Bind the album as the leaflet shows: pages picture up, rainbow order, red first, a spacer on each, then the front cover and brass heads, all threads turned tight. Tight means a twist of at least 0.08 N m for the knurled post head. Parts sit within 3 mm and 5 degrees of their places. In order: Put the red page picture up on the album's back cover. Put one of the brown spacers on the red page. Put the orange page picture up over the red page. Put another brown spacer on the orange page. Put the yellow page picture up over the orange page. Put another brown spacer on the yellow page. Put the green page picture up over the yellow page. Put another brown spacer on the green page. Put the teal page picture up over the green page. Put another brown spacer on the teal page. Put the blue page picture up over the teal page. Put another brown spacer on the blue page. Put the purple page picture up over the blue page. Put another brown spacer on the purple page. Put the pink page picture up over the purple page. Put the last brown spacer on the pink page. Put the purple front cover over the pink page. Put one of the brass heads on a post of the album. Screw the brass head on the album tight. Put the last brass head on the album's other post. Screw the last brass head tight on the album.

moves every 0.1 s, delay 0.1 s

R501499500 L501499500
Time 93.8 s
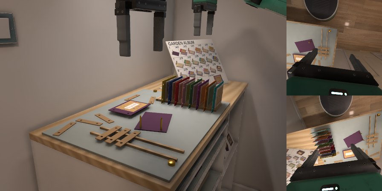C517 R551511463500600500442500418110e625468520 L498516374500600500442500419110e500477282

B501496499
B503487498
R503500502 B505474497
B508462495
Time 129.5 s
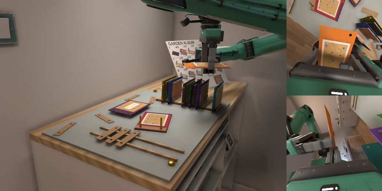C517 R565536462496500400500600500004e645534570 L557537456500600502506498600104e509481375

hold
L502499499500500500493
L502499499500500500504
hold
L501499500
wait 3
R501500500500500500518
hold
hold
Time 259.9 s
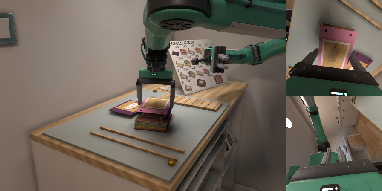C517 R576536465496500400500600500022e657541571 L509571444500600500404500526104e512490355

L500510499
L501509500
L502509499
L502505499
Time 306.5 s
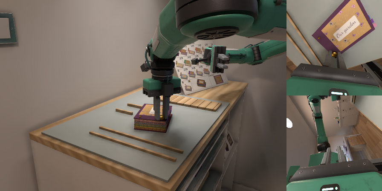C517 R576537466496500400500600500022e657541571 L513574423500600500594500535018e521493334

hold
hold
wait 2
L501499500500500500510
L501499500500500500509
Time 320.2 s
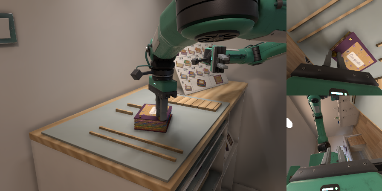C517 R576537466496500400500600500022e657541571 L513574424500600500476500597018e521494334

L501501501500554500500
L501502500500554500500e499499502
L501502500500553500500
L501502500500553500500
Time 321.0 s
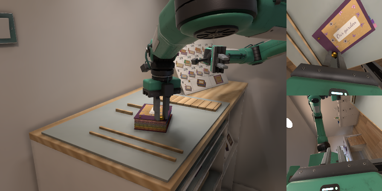C517 R576537466496500400500600500022e657541571 L513574424500600500593500537019e521493334

hold
hold
hold
L502500500500500500516
hold
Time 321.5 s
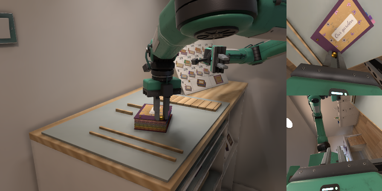C517 R576537466496500400500600500022e657541571 L513574424500600500595500531018e521493334

hold
hold
L502498500
L501490501500499500500
L501483505500497500500
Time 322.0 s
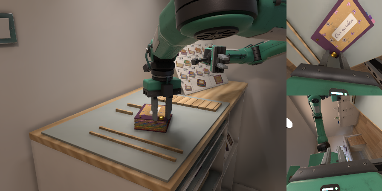C517 R576537466496500400500600500022e657541571 L513574424500600500595500532034e521493334

L501483519500492500500
L501488534500487500500
L502492543499483500500e480486546
L502493545500482500500e482487549
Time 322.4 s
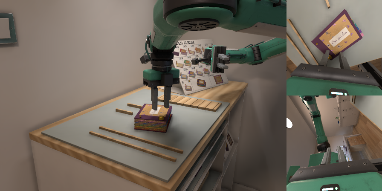C517 R576536465496500400500600500022e657541571 L513568434500600500589500545034e517490341

L502493545500482501500e485488546
L502494544500482501500e487491547
L502496543500482500500e490494546
L502497544501482500500e492497546
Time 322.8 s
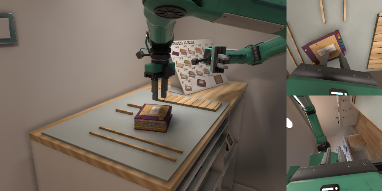C517 R576536466496500400500600500022e657541571 L514566453500600499573501568034e511485362

L501498545501482500500e494498546
L501499545501482500500e496499546
L502501544500482501500e499499548
L502501544500482501500
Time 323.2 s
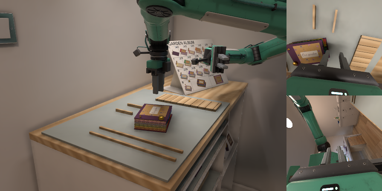C517 R576537466496500400500600500022e657541571 L514566473500600500551500586034e509483382

L502501543501482500500
L501501544501482500500
L501502543500482501500e507503546
L502503543500482501500e509504546
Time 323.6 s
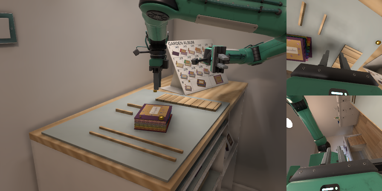C517 R576536466496500400500600500022e657541571 L514567493500600500526500597034e510484401

L502505543501482500500e510509544
L501506543501482500500e512512542
L500506543500482501500e515514543
L501507542500482501500e518513544
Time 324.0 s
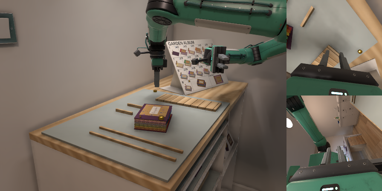C517 R576537466496500400500600500022e657541571 L515569512500600500498500600034e515487421

L502509542501482500500e520516545
L501509541501483501500e523517544
L501508538501484501500
L501507533501485501500
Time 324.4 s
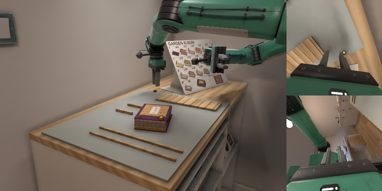C517 R576537466496500400500600500022e657541571 L516573531500600499471501596034e523493439

L500505522500490500500
L500502512500495500500
L500501505501497501500
hold
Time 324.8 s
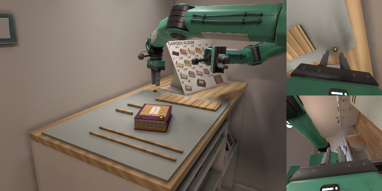C517 R576536466496500400500600500022e657541571 L516575541501600499459501591034e532499451

hold
hold
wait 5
R500499498 L500499498
R499499497 L500499497
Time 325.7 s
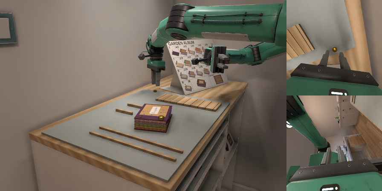C517 R576536466496500400500600500022e657541571 L516575541500600500458500591034e532499451

hold
R500500498
hold
hold
L500502499
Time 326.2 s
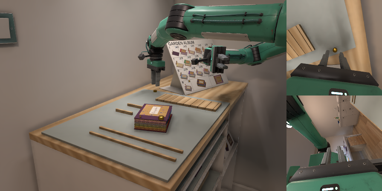C517 R576537465496500400500600500022e657541571 L515576540500600500458500591034e531499450

L499508500
L499514500
L500517500
L501515499
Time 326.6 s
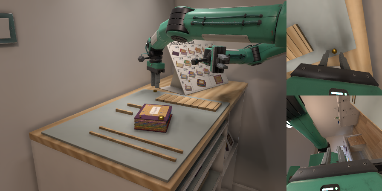C517 R576537465496500400500600500022e657541571 L515579541500600500458500591034e532502451

L500510498500501500500
L500505498
L501501499
hold
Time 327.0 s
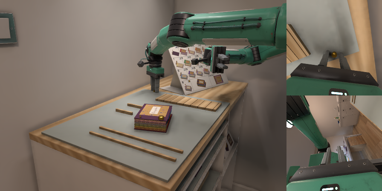C517 R576537465496500400500600500022e657541571 L515584541500600500459500591034e533505452

hold
L501499498500500500478
hold
hold
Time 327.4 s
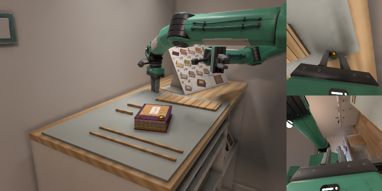C517 R576537465496500400500600500022e657541571 L515584541500600500459500591033e533505452

hold
hold
L500492499500500500492e504495503
L500483498
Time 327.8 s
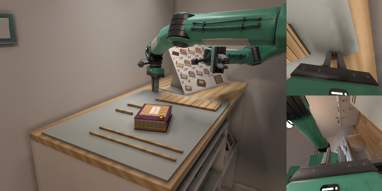C517 R576537465496500400500600500022e657541571 L515584541500600500459500591019e533505452

L499478489500495500500
L496481473500489500500
L492482462500484500500
L491485456500482499500e476479461
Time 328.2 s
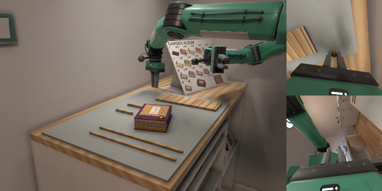C517 R576537466496500400500600500022e657541571 L514576534500600500449500586018e528498447

L492486455500481499500
L492487456500481500500
L492488455500481500500
L491490454499481499500e487484460
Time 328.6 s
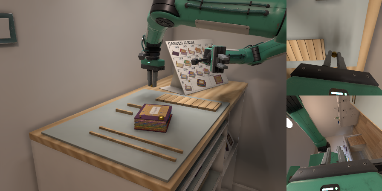C517 R576536465496500400500600500022e657541571 L510571515500600501427499568018e518488428

L491492455499481499500
L492493455499481500500
L492494454500481500500
L492494454500481500500e494490460
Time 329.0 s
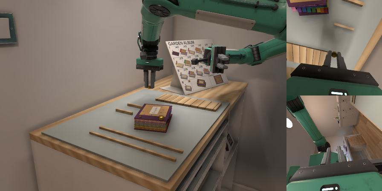C517 R576537465496500400500600500022e657541571 L506568496500600500410500545018e512482410

L492495454499481500500e497490463
L492495455499481500500e498493462
L492497455500482500500e499496461
L492498455500482500500e498506458
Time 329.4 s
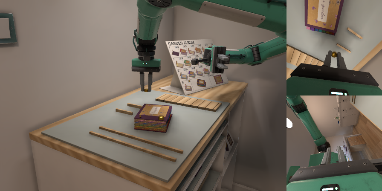C517 R576537465496500400500600500022e657541571 L501566476500600500401500517018e510477392

L492499454499481500500e499512456
L492500454499481500500e502509459
L493502456500481500500e504509461
L493503456500481500500e505516458
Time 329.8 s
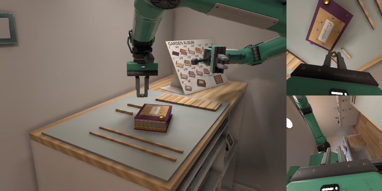C517 R576537465496500400500600500022e657541571 L497566456500600500401500488018e510480371

L493503457499482500500
L493503459499483500500
L495502469500487500500
L498501481500492500500
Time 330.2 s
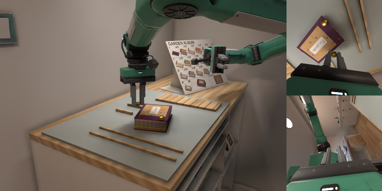C517 R576537465496500400500600500022e657541571 L493568438500600500407500462018e513485353

L500500491
L500499496499499500500
L501499499500499500500
R502499500
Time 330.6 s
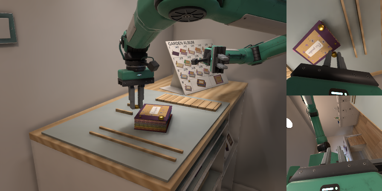C517 R576537465496500400500600500022e657541571 L492569434500600500410500457018e515487348

hold
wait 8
R502499501 L502498501
hold
R502499501 L502499501
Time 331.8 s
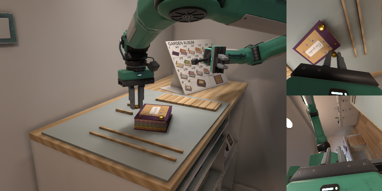C517 R576537465496500400500600500022e657541571 L493569435500600500410500457018e515487348

hold
hold
L502499499
L505500493
L508502486
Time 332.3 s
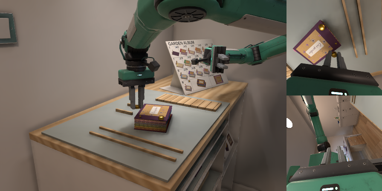C517 R576536466496500400500600500022e657541571 L493569435500600500410500457018e515487348

L508505484e505513485
L507507487499500500500
L505507492
L502505498
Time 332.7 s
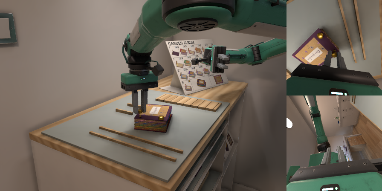C517 R576536465496500400500600500022e657541571 L496571429500600500410500457018e517491342

L501504500
L501503500
hold
hold
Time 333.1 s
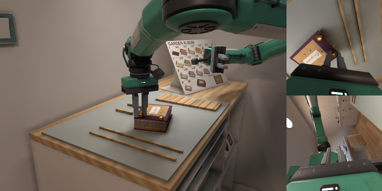C517 R576536466496500400500600500022e657541571 L496573428500600499410500457018e517491342

hold
L502500500500522500500
L502500500500543500500
L502500500500550500500e499500502
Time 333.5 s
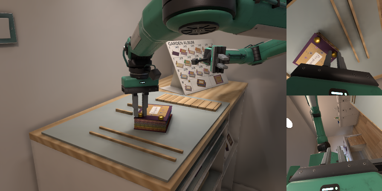C517 R576537466496500400500600500022e657541571 L496573428500600500402500478018e517492341

R502499500 L502500500500551499500
L502500501500552499500
L502500500500552499500e499498502
L502500500500551500500
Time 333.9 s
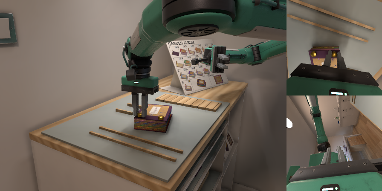C517 R576536465496500400500600500022e657541571 L496573428500600500415500552018e517492341

L502500500500551500500
L502500500500551499500e499502501
L502499500500552499500
L502499500500552499500e499498502
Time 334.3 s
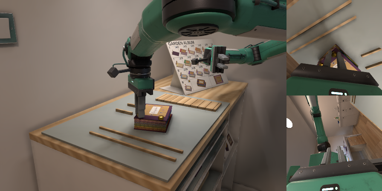C517 R576536465496500400500600500022e657541571 L495573428500600500476500597018e517492341

L502499500500551499500
L502499500500551500500
L502499500500551500500e499499502
L502499500500551499500
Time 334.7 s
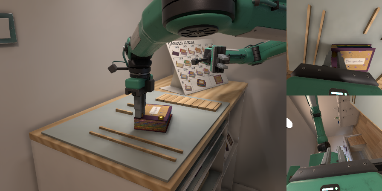C517 R576537465496500400500600500022e657541571 L496573428500600500552500586018e517492341

L502499500500547499500
L502499500500529500500
L502499500500510500500
hold
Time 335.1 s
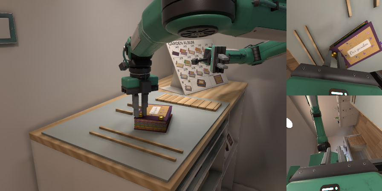C517 R576536465496500400500600500022e657541571 L496573428500600499589500546018e517493341

hold
L502499499500500500510
L502499499500500500509
hold
hold
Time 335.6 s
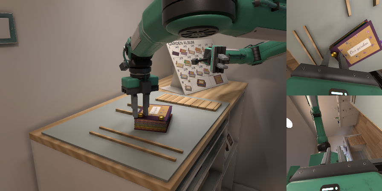C517 R576536465496500400500600500022e657541571 L496573428500600499589500545027e517493341

L501498501500488500500
L501498501500467500500e499496502
L501499500500452501500
L501499500500448501500
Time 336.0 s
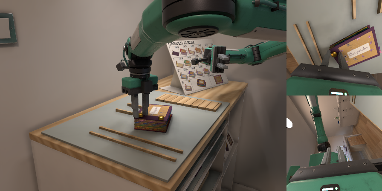C517 R576536465496500400500600500022e657541571 L496573428501600499576500565027e517492341

L502499500500448500500e499499502
L501499500500448501500
L501499501500448501500
L501499500500447500500e499500502
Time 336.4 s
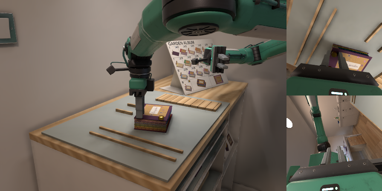C517 R576536465496500400500600500022e657541571 L496573428500600500507500600027e517492341

L501498500500447500500
L501498500500448501500e499497503
L502499500499448501500
L502499500500448500500
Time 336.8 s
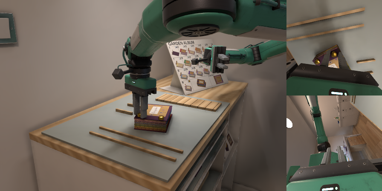C517 R576537465496500400500600500022e657541571 L496573428500600500433500575027e517492341

L501499500500448500500e499498502
L501499500500448500500
L501498501500447501500
L502499500500447501500e499500502
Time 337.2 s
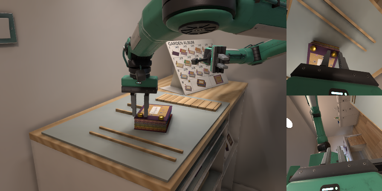C517 R576536465496500400500600500022e657541571 L496573428500600500400500505027e517491341

L502499500500448500500
L501499500500448500500e498499505
L501499500500448500500
L501498500500447500500e499498503
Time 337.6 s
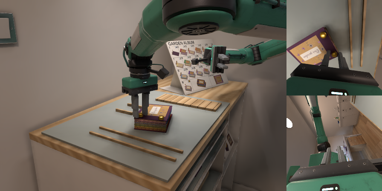C517 R576537465496500400500600500022e657541571 L496573428500600500427500432027e517491341

L501498500500448500500
L501498500500448501500
L502499500499447501500e498499504
L502499500500448500500
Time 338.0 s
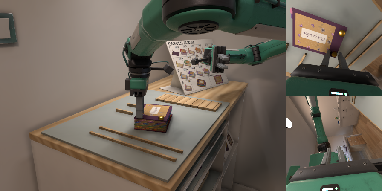C517 R576536465496500400500600500022e657541571 L496573428500600500498500400027e517491341

L501499500500448500500e499499502
L501499500500448501500
L501498501500447501500e499499502
L502499500500447501500
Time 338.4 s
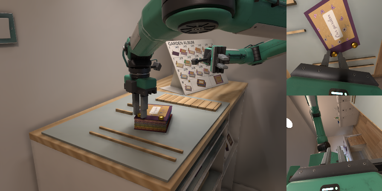C517 R576537465496500400500600500022e657541571 L496573428500600499570499428027e517491342

L502499500500460501500e499497503
L502499500500481500500
L501498500500495500500
L501499500
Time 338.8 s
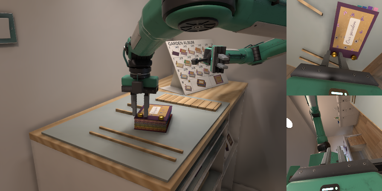C517 R576536465496500400500600500022e657541571 L496573428500600500597500477027e517490342

hold
L502499500500501500485
hold
L501499500500500500500
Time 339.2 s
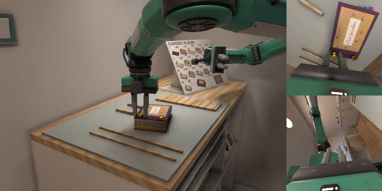C517 R576537465496500400500600500022e657541571 L496573428500600500597500477018e517490342

hold
L501499500500512500500
L501499500500533500492
L501499500500547500500e499500502
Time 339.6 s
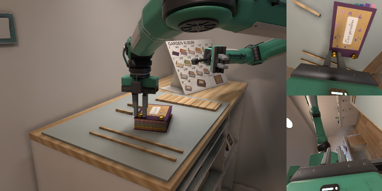C517 R576536465496500400500600500022e657541571 L496573428500600500593500464018e517491342

L501499500500551500500
L501499500500553500500
L501499500500552499500e499498502
L501499500500552499500
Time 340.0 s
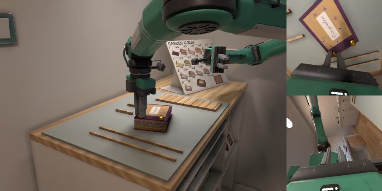C517 R576536465496500400500600500022e657541571 L496573428500600500540500409018e517491341

L501499500500553500500
L502499500500553500500
L502499500500552500500e499499502
L502499500500552500500
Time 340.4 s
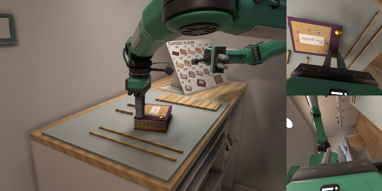C517 R576537465496500400500600500022e657541571 L496573428500600500463500407018e517492341

L502499500500552500500
L502499500500552499500e498500505
L502499500499553499500
L502499500500553500500
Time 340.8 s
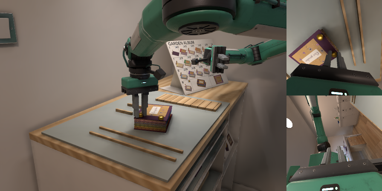C517 R576537465496500400500600500022e657541571 L496573428500600500408500461018e517492341

L502499500500553500500e499501502
L502499500500553499500
L502499501500552499500e498498505
L502499501500552500500
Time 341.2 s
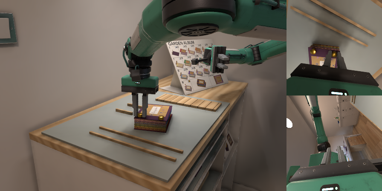C517 R576537465496500400500600500022e657541571 L496573428500600500408500540018e517492341

L502499500500552500500
L502499500500552499500e499499502
L502499500500552499500
L502499500500552500500
